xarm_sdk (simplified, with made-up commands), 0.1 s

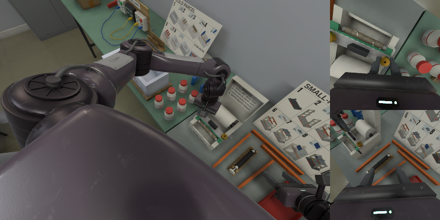R 417 -219 174, 49 42 -76, 64 -77 -1, 61. L 496 139 94, 0 0 -100, -16 99 0, 27. Base. Camera 105 42 767, 36 33 -87, 67 -75 0
right.set_servo_cartesian([417.2, -219.4, 174.2, -179.6, -40.3, 39.7])
right.set_gripper_position(473)
left.set_servo_cartesian([496.3, 139.4, 93.9, -179.9, 0.0, -170.6])
left.set_gripper_position(212)
base.move(0.0, 0.0, 0.0)

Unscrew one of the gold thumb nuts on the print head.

right.set_servo_cartesian([417.2, -219.3, 174.6, -179.6, -40.4, 39.7])
left.set_servo_cartesian([496.2, 140.0, 93.3, -180.0, 0.0, -169.5])
left.set_gripper_position(292)
base.move(-0.1, -0.1, 0.0)
